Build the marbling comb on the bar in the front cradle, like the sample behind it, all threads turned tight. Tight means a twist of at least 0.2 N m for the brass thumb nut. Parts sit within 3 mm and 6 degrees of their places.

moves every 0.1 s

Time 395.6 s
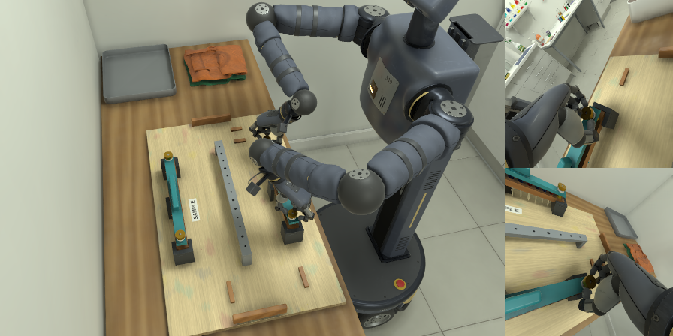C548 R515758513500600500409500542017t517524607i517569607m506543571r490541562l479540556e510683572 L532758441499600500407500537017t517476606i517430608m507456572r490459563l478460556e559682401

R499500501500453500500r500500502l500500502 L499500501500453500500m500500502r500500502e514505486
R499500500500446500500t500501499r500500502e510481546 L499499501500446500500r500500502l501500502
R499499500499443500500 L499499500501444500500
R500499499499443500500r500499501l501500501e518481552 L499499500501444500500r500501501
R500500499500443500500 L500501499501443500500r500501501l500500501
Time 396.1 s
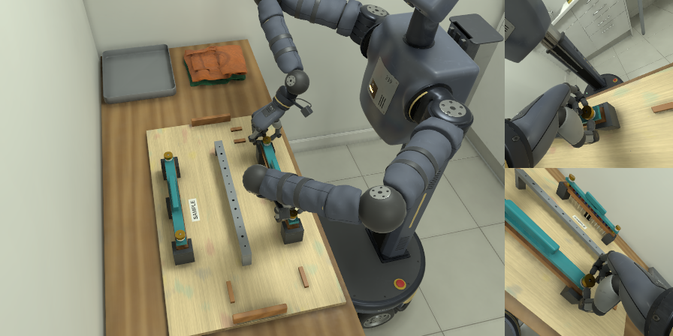C548 R514758513501600500409501459017t517524606i517569607m506544574r490541565l478540558e515674596 L531758441500600500411500454017t517476606i517430608m507456574r490459565l479460558e570685391

R500499499500445500500e517472524 L499500499500446501500e540501474
R501499499499448500500 L499500498500450501500
R500499499499455500500m500500501l500499501e506476497 L499499499501456500500e536497482
R499499499499470500500e502465476 L500500499501470500500
R498499500499482500500r500500501e501471476 L500500500501483500500
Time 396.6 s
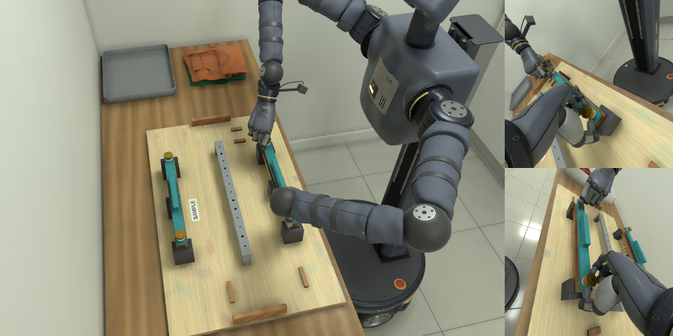C548 R514758513500600501476501403017t517525606i517569607m506544574r490540566l479539559e520658597 L531758440500600500482500402017t517476606i517430608m507456574r490460566l478460559e588684381

R498499500500488500500e501488489 L501501500500489500500
R499500500499491500500 L501501500500491500500
R499500501500491500500e499507505 L500499501500491501500
R500500499500490500500e497517513 L500499500500490501500
R502500499500490499500 L500500500500490500500
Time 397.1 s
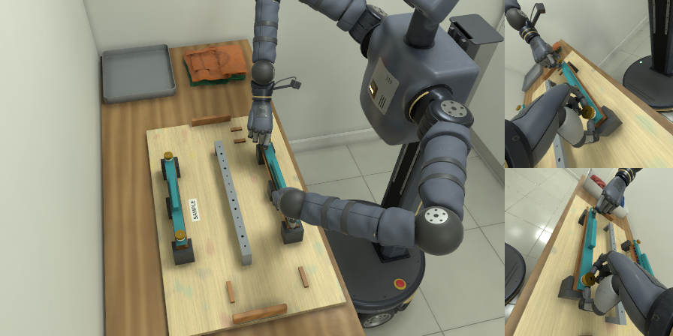C548 R514758512500600500499500400017t517525606i517569607m506544574r490540566l479539560e520658596 L531758440500600500505500400017t517476606i517430608m507456574r490460566l478460559e593684380

R501500500500490500500 L500500500500491500500
R500500501500490500500 L500500500500491500500
R500500500500490500500 L500500500500491500500
R501500500500490500500 L500500500500490500500
R500500500500484500500 L500500499500483500500
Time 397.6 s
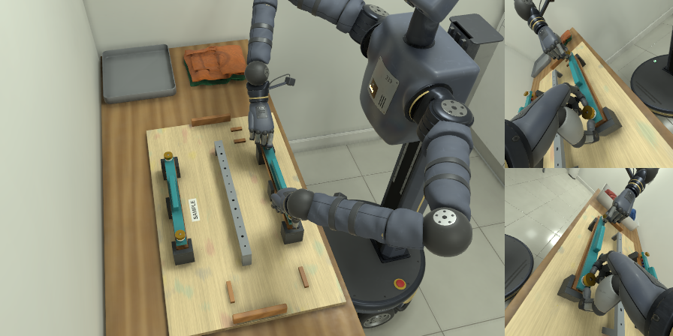C548 R514758512500600500517500402017t517525606i517569607m506544574r490540566l479539560e519670603 L531758440500600500523500403017t517476606i517430608m507456574r490460566l478460559e597684379

R501500499500474500500 L500500498500473500500e517490496
R501500499500467500500 L501500499499467500500
R501500499499465500500e491519485 L501499499500466500500
R500500500499467500500 L501500500501468500500e515502497
R500500499500469500500 L501500499500469500500
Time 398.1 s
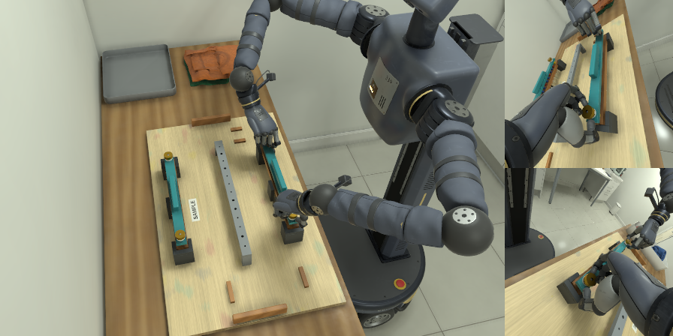C548 R514758512500600499567499426017t517525606i517569607m506544574r490540566l479539560e516681598 L531758440500600500571500429017t517476606i517430608m507456574r490460566l478460559e605681377

R501500499501469500500 L501500499500469500500
R501500500500468501500e491504474 L500500500500468500500
R501500500500466501500 L500500500500465500500
R501500500501464500500 L499499499500463501500
R501501500501459500500e493500465 L499500499500458501500
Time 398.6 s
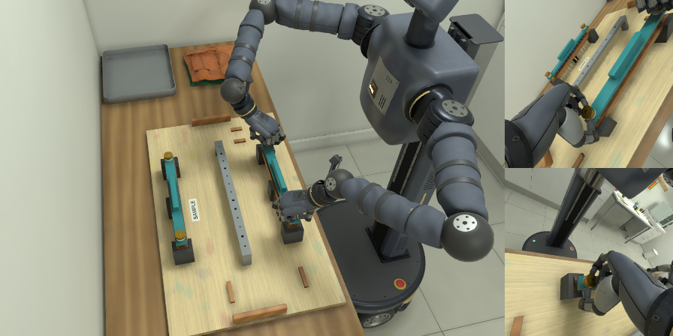C548 R515758512500600499598500478017t517525606i517569607m506544574r490540566l479539560e511685584 L531759440500600500599500483017t517476606i517430608m507456574r490460566l478460559e605685377

R501501500500452500500 L500500500500452500500
R501500501500447500500e496497460 L500499500500447500500
R501500501500445501500 L501500500500444500500
R500500501500449501500e500492468 L501500501499448500500e444509525
R500500501501458501500 L501500501499457500500
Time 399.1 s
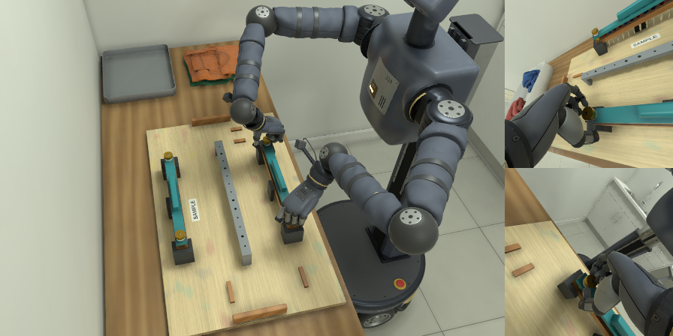C548 R515758512500600499580501559017t517525606i517569607m506544574r490540566l479539560e509683565 L532759439500600501577500563017t517476606i517430608m507456574r490460566l478460559e581690385

R500499501501472501500 L501500501499471499500
R501500500500487500500 L501500501500486499500t501500500
L500500500
hold
hold
